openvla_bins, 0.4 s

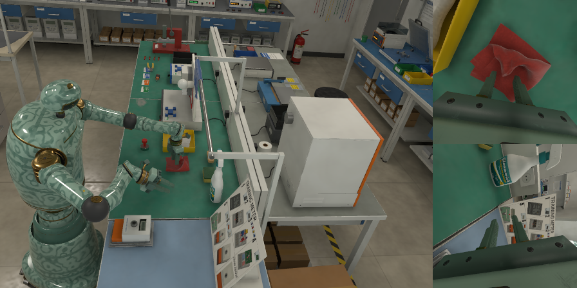R -212 200 1642, 81 41 42, 58 -69 -44, 30. L -231 91 2027, -10 80 59, 50 55 -67, 36. Base. Camera 2107, 9 -81 -58

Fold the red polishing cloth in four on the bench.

128 128 128 128 128 128 70 127 119 118 128 128 128 84 128 128 128
